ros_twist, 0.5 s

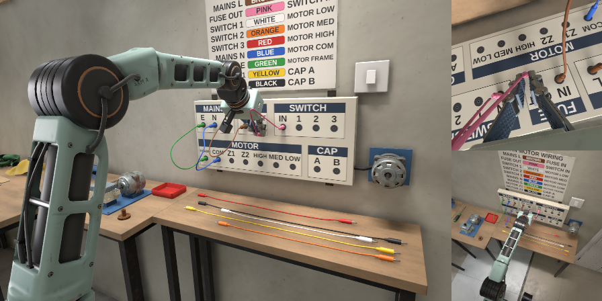R 719 8 259, 80 6 -60, -4 100 4, 11. Base. Camera -86 -352 412, 83 50 -23, 50 -86 -6

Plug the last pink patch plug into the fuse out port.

twist: {linear: {x: -0.038, y: 0.039, z: -0.041}, angular: {x: -0.09, y: 0.02, z: 0.42}}
gripper: {position: 0.000}
cmd_vel: {linear: {x: -0.001, y: 0.000}, angular: {z: 0.000}}
